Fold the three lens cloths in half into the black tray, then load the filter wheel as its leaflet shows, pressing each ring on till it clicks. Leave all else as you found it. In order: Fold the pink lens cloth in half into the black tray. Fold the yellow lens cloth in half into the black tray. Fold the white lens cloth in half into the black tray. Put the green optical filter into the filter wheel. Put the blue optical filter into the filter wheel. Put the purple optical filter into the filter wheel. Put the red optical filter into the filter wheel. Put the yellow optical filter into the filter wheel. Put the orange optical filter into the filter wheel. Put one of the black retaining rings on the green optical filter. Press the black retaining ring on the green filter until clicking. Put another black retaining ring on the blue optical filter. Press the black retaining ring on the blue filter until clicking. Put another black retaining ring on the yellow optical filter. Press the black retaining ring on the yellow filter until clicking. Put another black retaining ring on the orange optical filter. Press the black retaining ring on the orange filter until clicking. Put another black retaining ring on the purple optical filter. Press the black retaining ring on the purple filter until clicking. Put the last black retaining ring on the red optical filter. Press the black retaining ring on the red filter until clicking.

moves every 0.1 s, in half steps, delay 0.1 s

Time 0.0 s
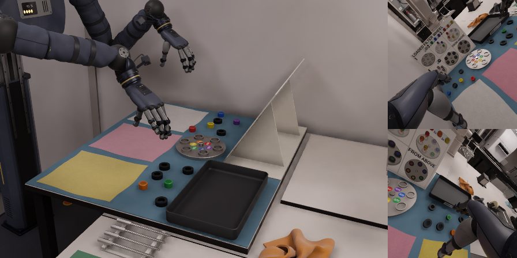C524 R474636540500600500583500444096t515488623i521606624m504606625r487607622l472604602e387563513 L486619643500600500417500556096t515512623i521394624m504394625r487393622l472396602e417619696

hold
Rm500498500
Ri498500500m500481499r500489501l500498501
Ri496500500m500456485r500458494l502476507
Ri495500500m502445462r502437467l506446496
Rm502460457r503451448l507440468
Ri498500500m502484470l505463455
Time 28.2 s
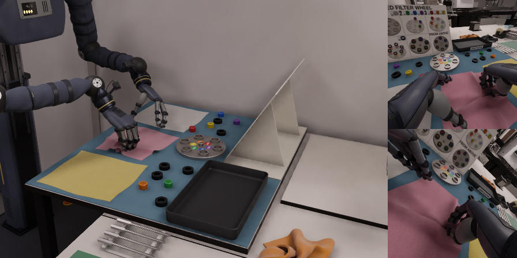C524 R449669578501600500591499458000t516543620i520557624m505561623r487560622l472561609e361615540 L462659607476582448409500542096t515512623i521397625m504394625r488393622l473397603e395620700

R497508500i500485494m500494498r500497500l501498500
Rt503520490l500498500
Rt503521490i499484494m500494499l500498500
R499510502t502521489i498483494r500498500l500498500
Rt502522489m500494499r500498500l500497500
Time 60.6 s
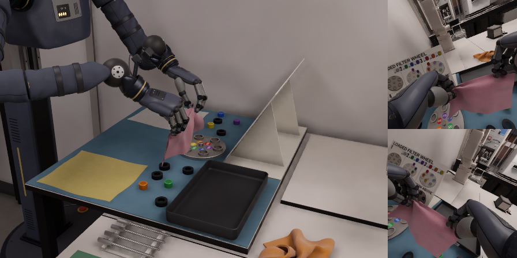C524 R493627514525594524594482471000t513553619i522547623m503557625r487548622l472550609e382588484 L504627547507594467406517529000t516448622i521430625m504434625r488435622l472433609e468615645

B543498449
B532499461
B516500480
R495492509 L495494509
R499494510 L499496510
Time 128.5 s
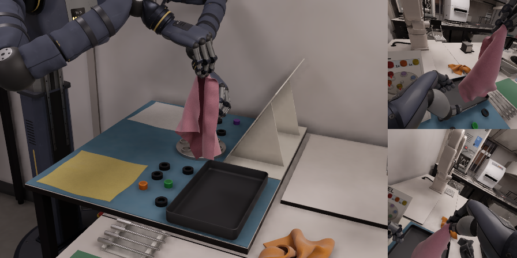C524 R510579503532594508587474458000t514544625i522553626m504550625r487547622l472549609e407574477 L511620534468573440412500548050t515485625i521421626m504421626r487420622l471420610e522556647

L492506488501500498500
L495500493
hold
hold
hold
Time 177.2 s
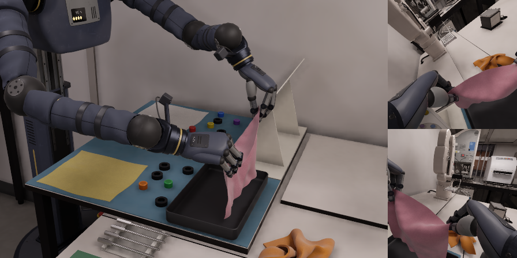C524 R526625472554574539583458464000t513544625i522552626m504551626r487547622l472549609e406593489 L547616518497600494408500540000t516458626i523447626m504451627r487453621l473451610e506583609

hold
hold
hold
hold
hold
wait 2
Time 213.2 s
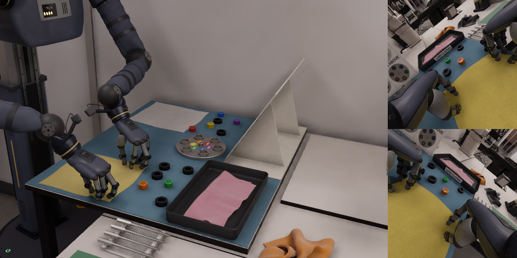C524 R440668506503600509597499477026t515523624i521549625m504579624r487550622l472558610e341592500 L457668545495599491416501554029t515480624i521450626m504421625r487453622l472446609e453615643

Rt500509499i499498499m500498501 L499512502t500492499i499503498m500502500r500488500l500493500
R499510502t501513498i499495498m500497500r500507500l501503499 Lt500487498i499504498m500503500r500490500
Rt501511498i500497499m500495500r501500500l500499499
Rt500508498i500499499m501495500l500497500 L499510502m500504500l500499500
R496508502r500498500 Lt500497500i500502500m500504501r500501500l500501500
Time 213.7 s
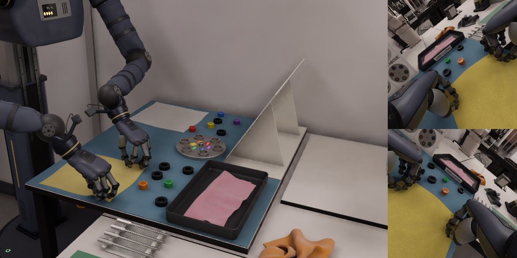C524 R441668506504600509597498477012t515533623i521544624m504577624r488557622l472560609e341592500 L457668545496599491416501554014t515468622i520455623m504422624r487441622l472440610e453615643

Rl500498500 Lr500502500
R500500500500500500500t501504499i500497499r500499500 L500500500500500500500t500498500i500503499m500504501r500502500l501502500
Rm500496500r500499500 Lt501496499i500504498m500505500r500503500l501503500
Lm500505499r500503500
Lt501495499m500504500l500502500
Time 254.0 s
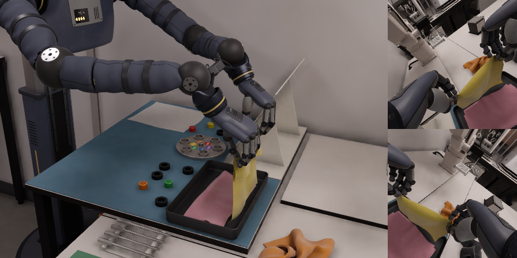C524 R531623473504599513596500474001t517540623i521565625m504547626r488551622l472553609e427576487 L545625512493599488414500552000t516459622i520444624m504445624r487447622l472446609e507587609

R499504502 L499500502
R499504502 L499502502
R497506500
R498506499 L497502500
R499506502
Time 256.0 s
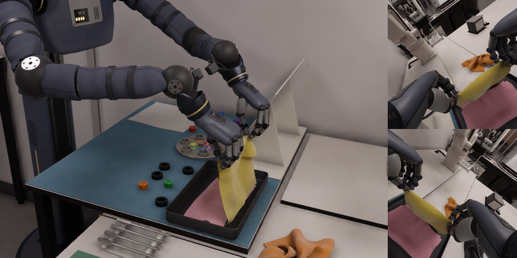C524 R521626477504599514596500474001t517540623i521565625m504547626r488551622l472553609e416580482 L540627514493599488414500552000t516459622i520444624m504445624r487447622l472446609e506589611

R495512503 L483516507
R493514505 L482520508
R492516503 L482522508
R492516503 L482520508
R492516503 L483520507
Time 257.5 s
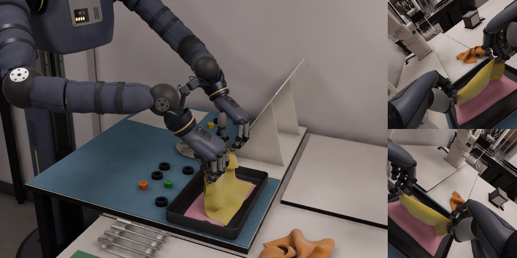C524 R514638481504599514596500474001t517540623i521565625m504547626r488551622l472553609e409586482 L529639519493599488414500552000t516459622i520444624m504445624r487447622l472446609e502598618

R492510503 L492508503
R495508503 L492506503
R495508503 L492506503
R495508503 L495506503
R495508503 L495506503
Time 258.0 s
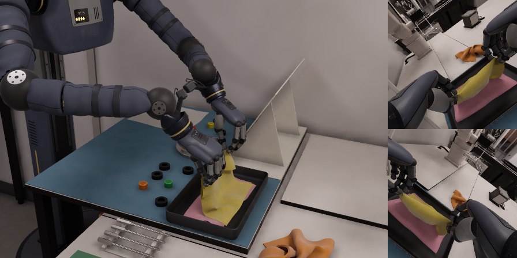C524 R512641482504599514596500474001t517540623i521565625m504547626r488551622l472553609e407588482 L527641520493599488414500552000t516459622i520444624m504445624r487447622l472446609e501599619

R496504502
hold
hold
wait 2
R504500498 L504500498
R508500497 L508500497
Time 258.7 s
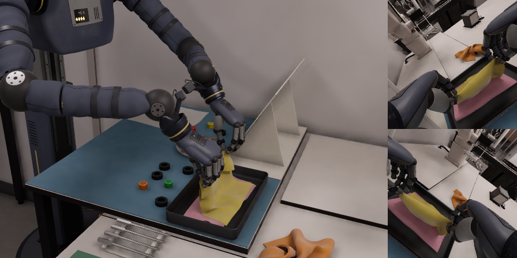C524 R512642482503599514596500474001t517540623i521565625m504547626r488551622l472553609e407588482 L527641520493599488414500552000t516459622i520444624m504445624r487447622l472446609e501599619

R512500495 L512502495
R514500493 L514502493
R517500493 L517502493
R521502492 L521504492
R526504488 L525506490
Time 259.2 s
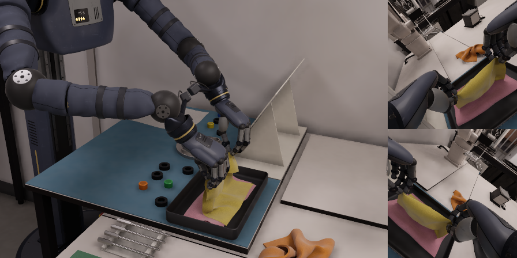C524 R516642480503599514596500474001t517540623i521565625m504547626r488551622l472553609e412587484 L531642518493599488414500552000t516459622i520444624m504445624r487447622l472446609e501598617

R529506488 L527506487
R530506487 L530508487
R530508487 L530510487
R530512487 L530512487
R529516488 L529512488
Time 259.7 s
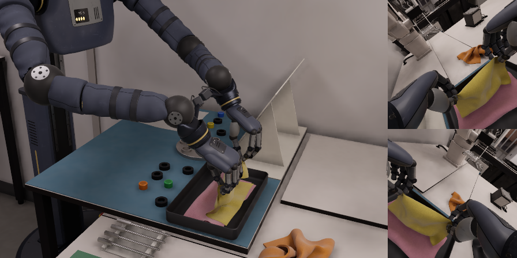C524 R524644476503599514597501474001t517540623i521565625m504547626r488551622l472553609e421586489 L539645514493599488414500552000t516459622i520444624m504445624r487447622l472446609e501595612

R528516490 L526512488
R522516490 L524512491500500500500
R518514492 L519510493
R514512493 L514508493
R511510496 L511506496
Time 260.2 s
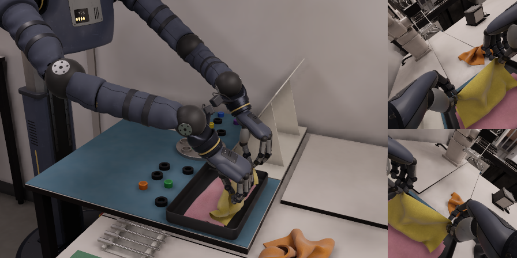C524 R530648474503599514597500474001t517540623i521565625m504547626r488551622l472553609e430584495 L545648512493599488415500552000t516459622i520444624m504445624r487447622l472446609e501593607

R507508498 L508506497
R504504498
L501500498
hold
hold
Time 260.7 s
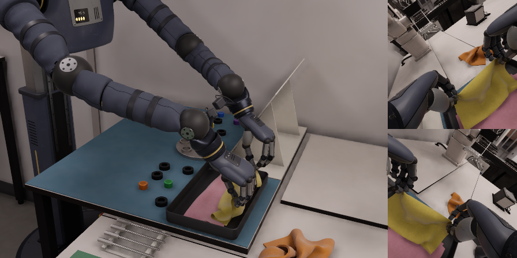C524 R531649473503599514596500474001t517540623i521565625m504547626r488551622l472553609e433583497 L546649512493599488415500552000t516459622i520444624m504445624r487447622l472446609e500592606

hold
hold
hold
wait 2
R500502500498500496500 L499502502498500499500
R499504502497500495500 L499504502497500495500
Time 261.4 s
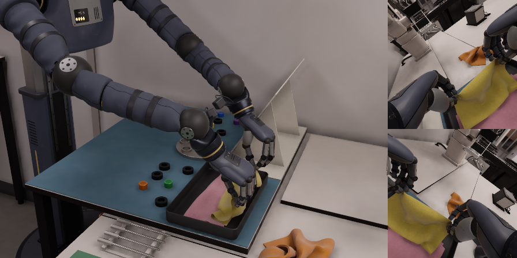C524 R531649473505599513596499474001t517540623i521565625m504547626r488551622l472553609e432584496 L546649512493599488415501552000t516459622i520444624m504445624r487447622l472446609e500593606

R497508500497500492500 L497504500497500492500
R499508502497500492500 L497504500497500492500
R498508499495500490500 L499506502495500490500
R497508500495500488500 L499508502495500488500
R496510502493500486500 L499508502493500486500e499510513
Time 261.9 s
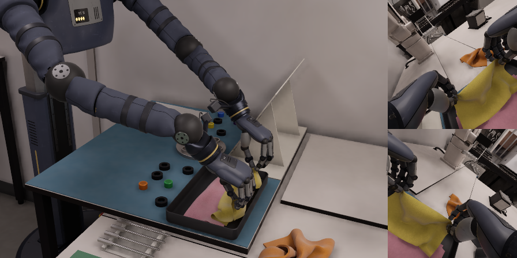C524 R531652473513599509596490474001t517540623i521565625m504547626r488551622l472553609e427588495 L546650512502599484415510552000t516459622i520444624m504445624r487447622l472446609e499596609

R497510503495500485500 L499508502495500485500
R496510502493500483500 L497510500493500483500
R495512503493500483500 L494512500492500485500
R493510502 L493514502495500490500
R492510503 L492512503
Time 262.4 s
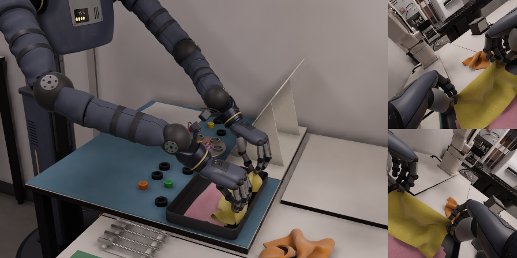C524 R530654474525597504594476475001t517540623i521565625m504547626r488551622l472553609e420593494 L546653512514597479417524551000t516459622i520444624m504445624r487447622l472446609e498599612

R489510506e488502492 L488514505
R486510507 L486514507
R485506505502500504500 L485512508503500505500
R483506507505500510500 L482510508505500510500
R485506508505500512500 L482508508505500512500
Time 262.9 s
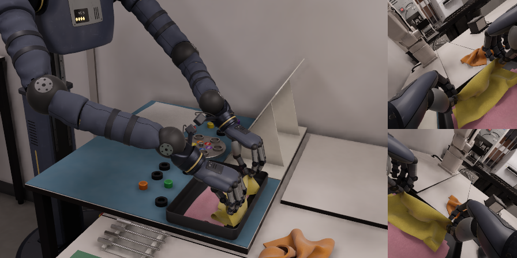C524 R527657475522597506595480474001t517541623i521565625m504547626r488551622l472553609e417594492 L542656513511597480416520551000t516459622i520444624m504445624r487447622l472446609e497601613

R485506508505500512500 L483510507505500512500
R485508508505500512500 L485510508505500512500
R485508505504500511500 L485510508505500510500
R485510505505500510500 L486510507505500510500
R488510505503500508500 L488512505503500508500
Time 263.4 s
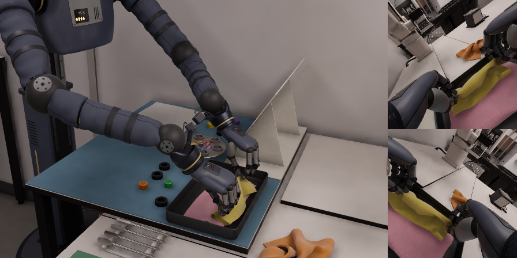C524 R522659477512599510596491474001t517541623i521565625m504547626r488551622l472553609e417593492 L537659515501599485415509552000t516459622i520444624m504445624r487447622l472446609e496602614

R490512505503500508500 L489510504503500508500
R490510505502500507500 L490510505502500507500
R490510505503500505500 L492508503503500505500
R492510503503500505500 L490508505503500505500
R495508503 L492506503502500504500
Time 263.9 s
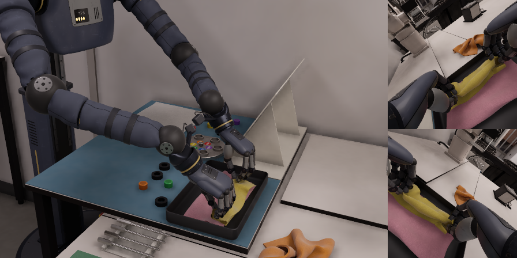C524 R520662478506599513596497473001t517541623i521565625m504547626r488551622l472553609e418593492 L534662516495599487415503552000t516459622i520444624m504445624r487447622l472446609e496602613

R495506503502500504500 L495506503500500503500
R495506503 L496506502500500503500
R496504502500500503500 L496506502502500504500
hold
hold
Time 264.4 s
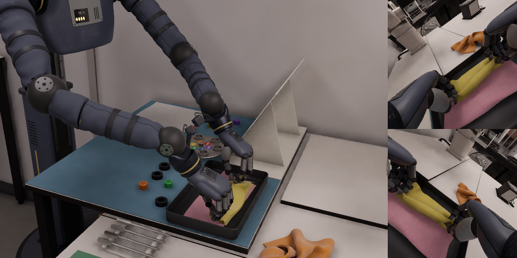C524 R518663479504599513596500473001t517541623i521565625m504547626r488551622l472553609e418594492 L533663517492599488414500552000t516459622i520444624m504445624r487447622l472446609e495602613

R500500500
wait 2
R499496502 L499496502
R496492502 L497492503
R496488502 L497488503
R496488502 L497488503
R496486502 L497488500
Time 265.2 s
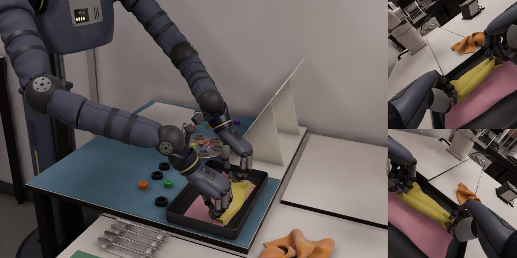C524 R518661479504599513596500473001t517541623i521565625m504547626r488551622l472553609e416593491 L532661517492599488415500552000t516459622i520444624m504445624r487447622l472446609e496602614

R496486502 L497488500e509494505
R496486502 L496484502
R496484502 L497482503
R496480502 L495482503
R495478503 L495480503
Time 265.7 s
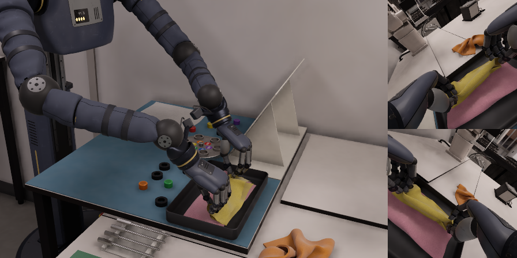C524 R517658480504599513596500473001t517541623i521565625m504547626r488551622l472553609e414593489 L532658518493599488414500552000t516459622i520444624m504445624r487447622l472446609e498601616

R493476502 L495478503
R493476502 L496474502
R495474503 L494472500
R493470505 L493470502
R492466503 L492468503
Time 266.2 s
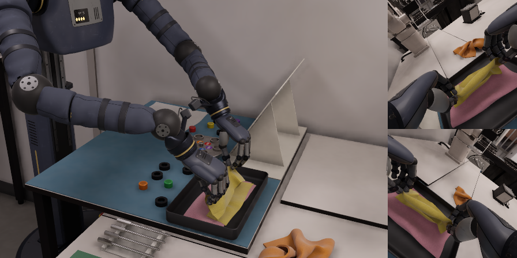C524 R515650480504599513596500473001t517541623i521565625m504547626r488551622l472553609e411591486 L530650518492599488414500552000t516459622i520444624m504445624r487447622l472446609e499601617

R492464503 L493464505
R492462503 L493462505
R492458503 L495458503
R493452505e492478482 L493452502
R493448502 L493446502
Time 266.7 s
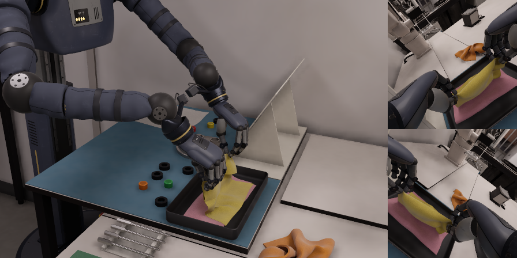C524 R513641481504599513596500473001t517541623i521565625m504547626r488551622l472553609e407588482 L528641519493599488414500552000t516459622i520444624m504445624r487447622l472446609e501599619

R495446503 L493444502
R492444503 L495444503e517480499
R493442505 L495444503e518478497
R492444503 L495444503
R490450505 L492450503
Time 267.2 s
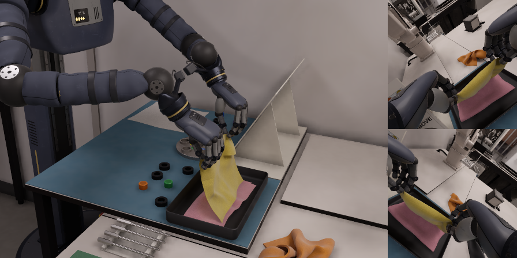C524 R511626482504599513596500473001t517541623i521565625m504547626r488551622l472553609e405583478 L527626520493599488414500552000t516459622i520444624m504445624r487447622l472446609e505594618

R488454505 L489456504
R483462507 L483462507
R479466508 L479466508
R473470513 L473474513
R466472515 L466476515
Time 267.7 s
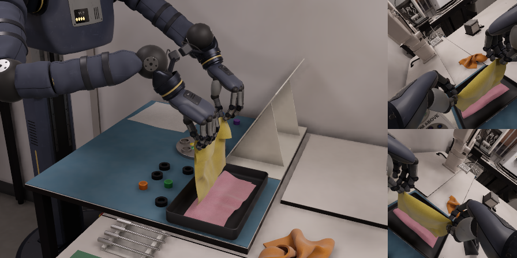C524 R507615484504599513596500473001t517541623i521565625m504547626r488551622l472553609e401579475 L523615522493599488414500552000t516459622i520444624m504445624r487447622l472446609e507592618

R461478517 L463480515
R463482515 L466484515
R467490513 L470492513
R473496513 L474496512
R477500511 L477500511
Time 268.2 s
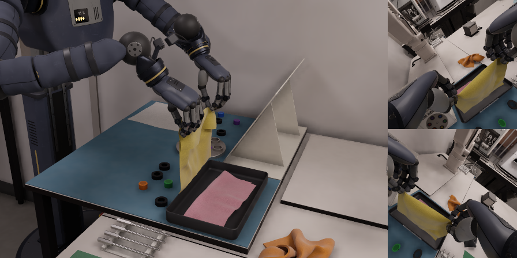C524 R497611488504599513596500473001t517541623i521565625m504547626r488551622l472553609e394579473 L514611525493599488414500552000t516459622i520444624m504445624r487447622l472446609e506594619

R481500510 L478502510
R482502508 L481504507e500500506
R483504507 L483504507
R485504505 L486504507
R486504507 L486506507
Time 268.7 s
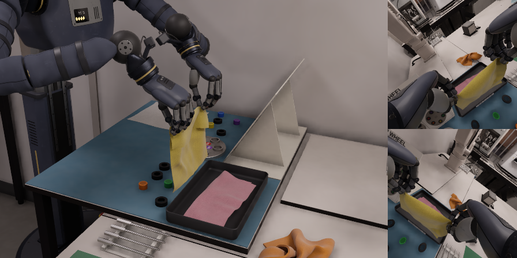C524 R492611490504599513596500473001t517541623i521565625m504547626r488551622l472553609e389579473 L509612528493599488414500552000t516459622i520444624m504445624r487447622l472446609e505595621

R489504506 L489506506
R490506505 L490506505
R490506505 L492506503
R492506503 L492508503
R492506503 L492508503
